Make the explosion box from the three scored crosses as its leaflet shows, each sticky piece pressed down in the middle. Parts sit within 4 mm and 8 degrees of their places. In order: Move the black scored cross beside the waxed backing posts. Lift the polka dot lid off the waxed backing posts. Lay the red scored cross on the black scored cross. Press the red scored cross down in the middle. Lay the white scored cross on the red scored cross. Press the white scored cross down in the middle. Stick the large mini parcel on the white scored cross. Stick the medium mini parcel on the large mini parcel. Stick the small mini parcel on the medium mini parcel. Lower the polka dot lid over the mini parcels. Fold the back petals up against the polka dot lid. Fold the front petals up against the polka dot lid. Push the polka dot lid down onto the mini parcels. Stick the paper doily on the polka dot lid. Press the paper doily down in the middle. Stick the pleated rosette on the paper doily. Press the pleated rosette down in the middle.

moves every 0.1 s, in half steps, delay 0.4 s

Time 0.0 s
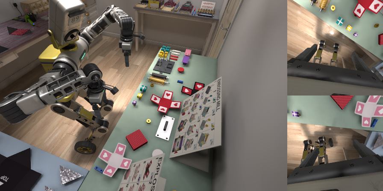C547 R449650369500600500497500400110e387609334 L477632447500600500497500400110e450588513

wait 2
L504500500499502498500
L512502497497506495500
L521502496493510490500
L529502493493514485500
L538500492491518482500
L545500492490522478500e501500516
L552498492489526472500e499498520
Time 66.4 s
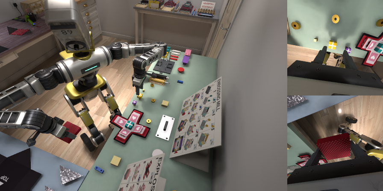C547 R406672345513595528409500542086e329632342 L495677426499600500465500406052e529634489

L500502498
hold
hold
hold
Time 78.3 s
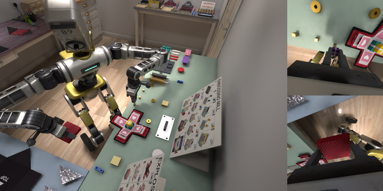C547 R406672345513595528409500542086e329632342 L486679409500600500466500406020e529633465

L486496402500508500500
L487496406498508498500
L490498427498506498500
L493498452498504500500
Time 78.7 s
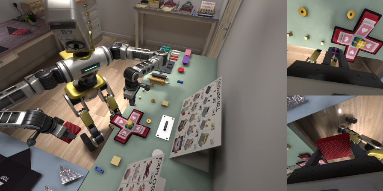C547 R406672345513595528409500542086e329632342 L483673391500600500461500408020e523631447

L499500473
L501500486
L500500492
hold
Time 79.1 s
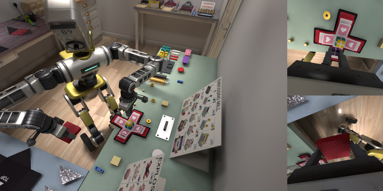C547 R406672345513595528409500542086e329632342 L481672373500600501456501410020e516629434

hold
hold
hold
L500524502
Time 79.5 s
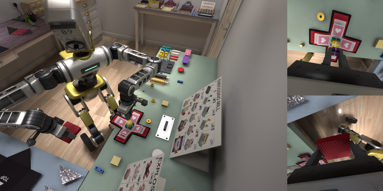C547 R406672345513595528409500542086e329632342 L481672370500600500456500410020e515629433

L500546502
L502552502
L502542500
L500530500
L500522500
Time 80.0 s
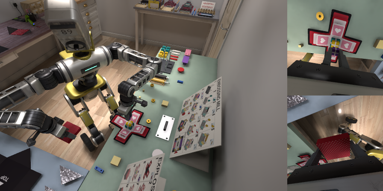C547 R406672345513595528409500542086e329632342 L480676371500600500456500410020e515632433

L500512500
hold
hold
L500508500502500500513
